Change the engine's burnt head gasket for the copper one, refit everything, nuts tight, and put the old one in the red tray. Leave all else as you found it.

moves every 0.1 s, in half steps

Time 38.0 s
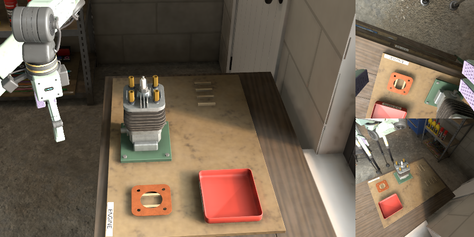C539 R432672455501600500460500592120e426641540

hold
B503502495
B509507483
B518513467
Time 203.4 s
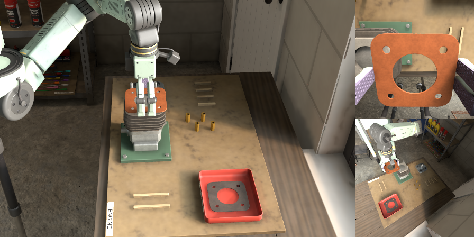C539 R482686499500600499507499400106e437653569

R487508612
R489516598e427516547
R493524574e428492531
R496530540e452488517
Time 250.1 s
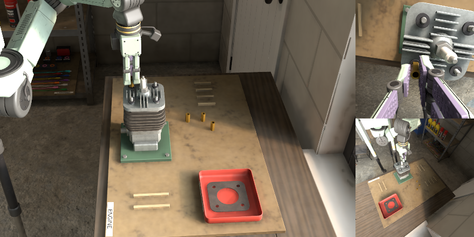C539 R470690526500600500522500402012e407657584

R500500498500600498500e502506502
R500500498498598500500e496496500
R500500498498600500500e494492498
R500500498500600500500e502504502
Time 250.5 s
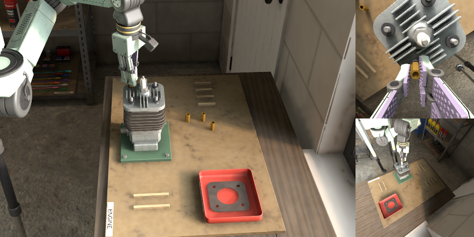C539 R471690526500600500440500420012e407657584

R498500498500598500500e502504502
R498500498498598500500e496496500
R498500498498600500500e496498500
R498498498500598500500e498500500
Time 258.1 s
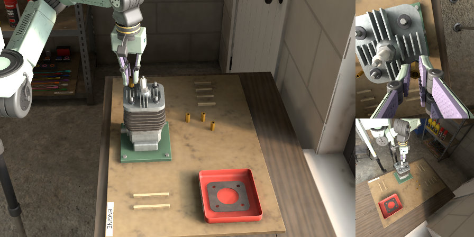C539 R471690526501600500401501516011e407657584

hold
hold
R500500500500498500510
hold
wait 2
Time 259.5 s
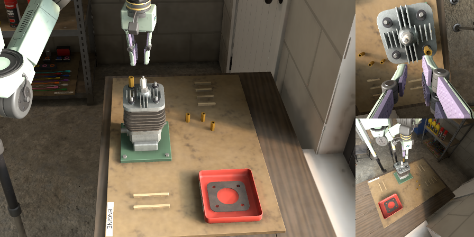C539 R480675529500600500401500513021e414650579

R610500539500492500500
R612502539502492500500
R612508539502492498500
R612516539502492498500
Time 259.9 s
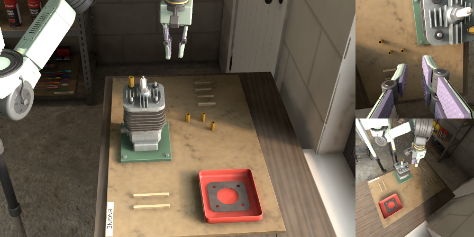C539 R504675538499600499400499507021e430650572

R600538535502492498500
R584568527502490496500
R560594521502490496500
R538612514502490498500
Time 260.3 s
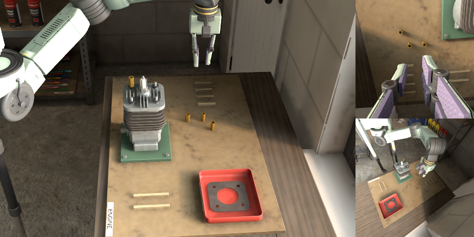C539 R522688545499600499400499500021e441657568

R518620506502492498500
R506620502500492498500
R500616500500492498500
R498614500500494498500
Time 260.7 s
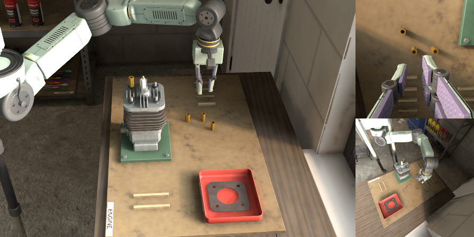C539 R525714546499600500400499494021e441669573

R498596500500494500500
R500566500
R500536498
R500514500
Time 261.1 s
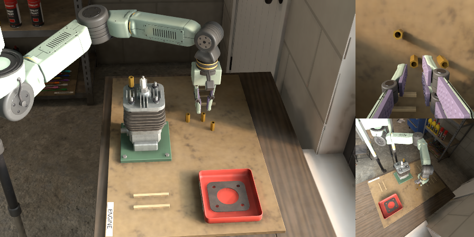C539 R525730545499600500400499491021e440677575

R500502500
hold
hold
R500514500500502498500
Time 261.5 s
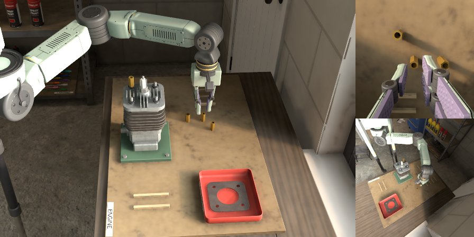C539 R525730545500600500400500491021e440677576

R500530498500504498500
R500536500
R500532500
R500516500
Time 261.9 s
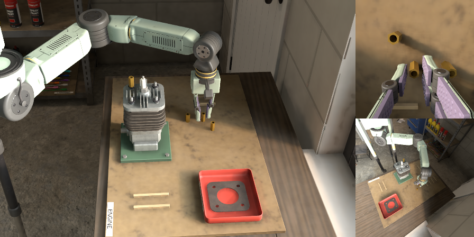C539 R525737545500600500400500493021e440680576

R500504500
hold
hold
R500500500500500500479
hold
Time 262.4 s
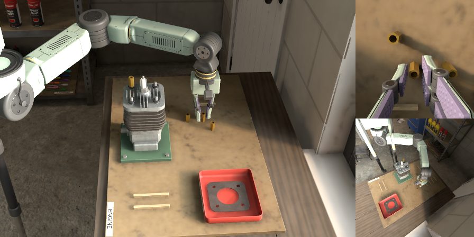C539 R525738545500600500400500493018e440681576

hold
hold
hold
hold
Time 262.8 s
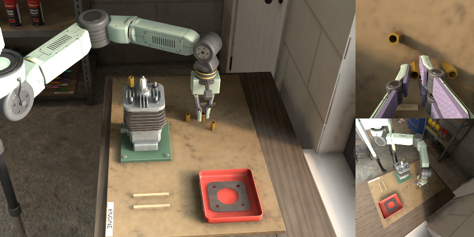C539 R525738545500600500400500493012e440681576

R500488500
R500466500
R500438500500482500500
R500412500500448502500
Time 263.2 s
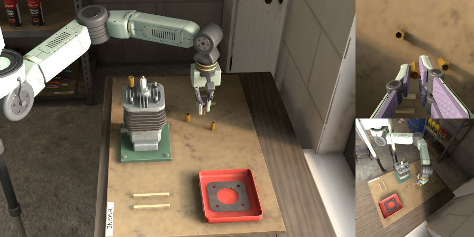C539 R525730545500600500401500488012e440677576

R500392502500418502500
R500388500500398500500
R498392498500390500500
R494398494500388502500
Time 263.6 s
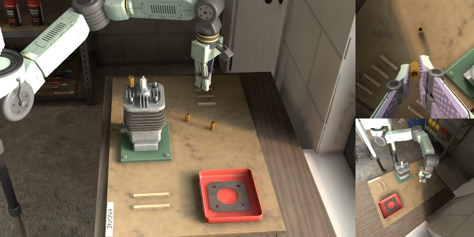C539 R524704545500600500442500418012e440663572

R488406488500386502500e492428474
R482418482502390502500
R472428472500388500500
R462444462500388500500
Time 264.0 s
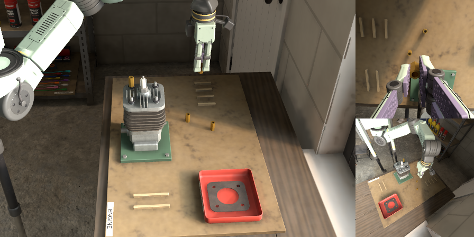C539 R519686540501600500523500403012e436648567

R449460455500390502500
R439476443500392502500e458458496
R433488437500394502500e462482508
R427496433498394502500e468494514
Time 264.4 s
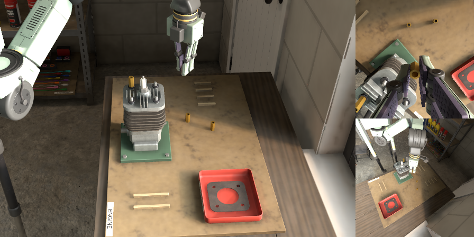C539 R505682527500600501587500451012e427639566

R427500431498398502500e472498514
R429504431498398502500e478498510
R433508435500398502500e486504510
R453518457500420502500e500518514
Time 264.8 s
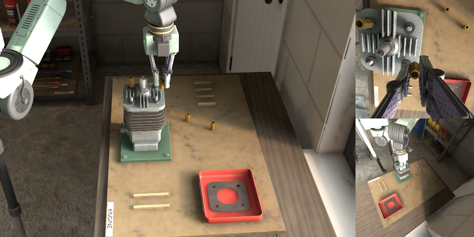C539 R492683514501600501599499516012e422638568

R474524476498444502500e510528516
R490518490498472502500e508522512
R498506496
hold
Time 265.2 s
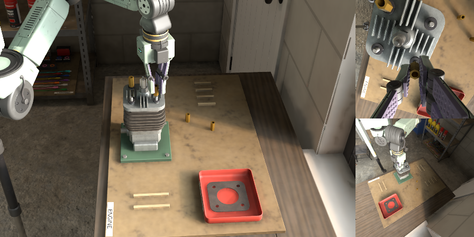C539 R489686510500600500591500541012e423642570

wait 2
R500502500
R500506498
R500508500e506514506
R500510500e510522510
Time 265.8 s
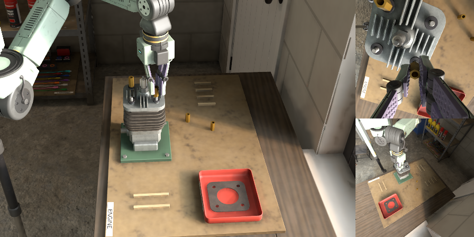C539 R489687510500600500591500541012e424643571

R500510500e510522510
R500510500500500500500e510520508
Re506514506
hold
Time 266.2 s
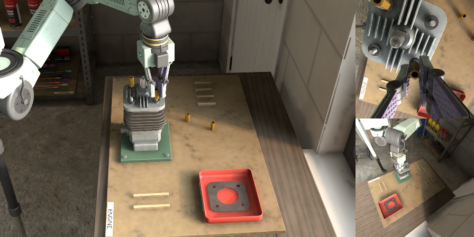C539 R489689510500600500591500541012e426647573

hold
R500500500500546500500
R498500502500592500500
R500500502500608500500
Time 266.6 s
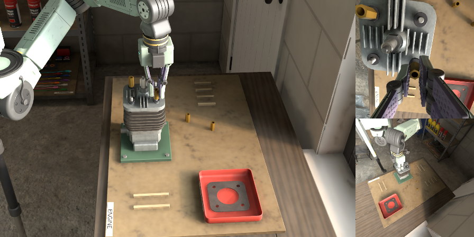C539 R489689510500600500600500508012e429651574

R500500502500608500500
R500500502498606498500e514526504
R500500502498610498500e500506502
R500500502500608498500e498498500
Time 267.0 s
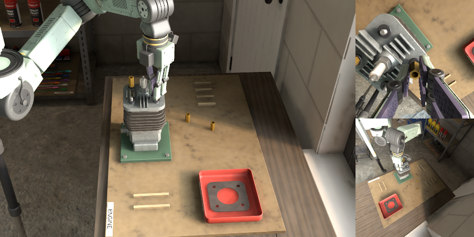C539 R489689510500600499580500440012e432657575

R500500500500610498500e498496500
R500500500500612498500e496494500
R500500500500608498500e502504500
R500500500500610498500e500502500
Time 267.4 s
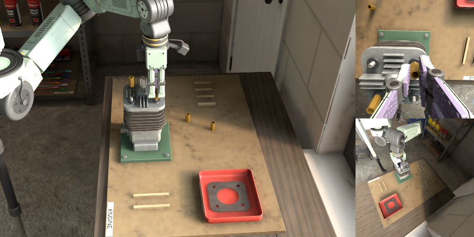C539 R489689510500600500509500400012e432657575

R500500500500608500500e502502500
R500498500500608500500e502502500
R500498500498608498500e498498500
R500498500498612498500e498498500
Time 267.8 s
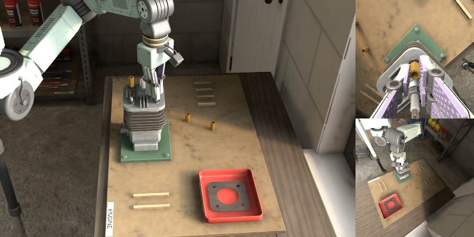C539 R489689510500600500426500433012e432657575

R500498500500612498500e500496498
R500498498500608500500e500496498
R500498498500610500500e504504500
R500498498500610498500e500500500
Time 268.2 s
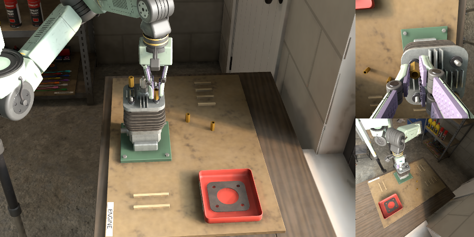C539 R489689510500600500400500501012e432658575

R498498500500608498500e500502500
R498498500500608498500e500502500
R498498500500610500500e496492500
R498498500500610500500e498496500
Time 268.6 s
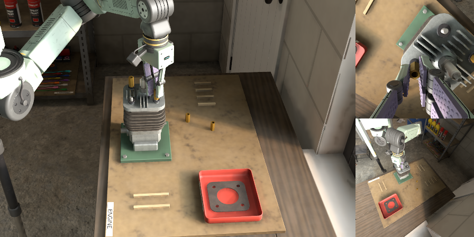C539 R489689510500600500442500581012e432657575

R498498500500608500500e500500500
R498498500500608500500e500500500
R498498500500608498500e504506500
R498498500500610500500
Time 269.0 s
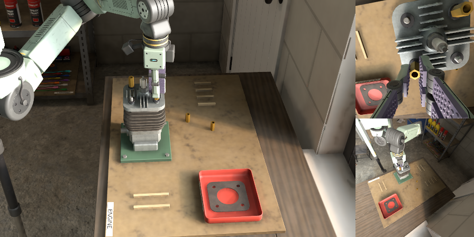C539 R489689510500600500510500600012e432658575

R498498500500602500500e508512500
R498498500500562500500e494490500
R498498502500524500500
hold
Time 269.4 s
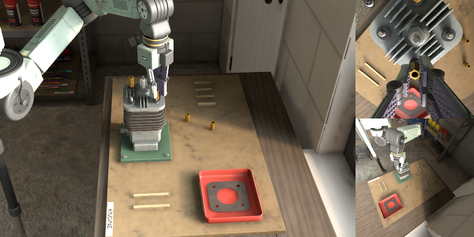C539 R489689510500600500564500577012e433659575

hold
R500500500500500500500
hold
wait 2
R498498502500494500510
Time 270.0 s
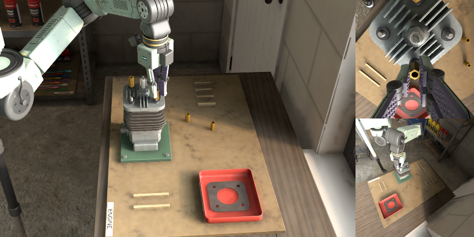C539 R489689510500600500564500576012e433659575

R498498502500484500507
R500498500500446500500
R500500500500406502500e474454494
R500500500500390502500
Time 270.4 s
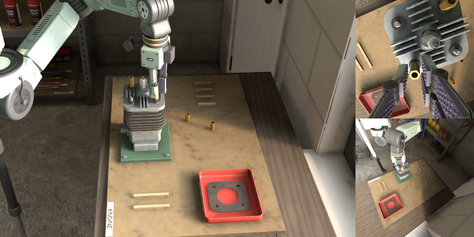C539 R489689510500600500520500598019e430654574

R500498500500388500500e476464494
R500500500500386500500e486482496
R500500500500386500500e496496500
R500500500500386500500e502504502
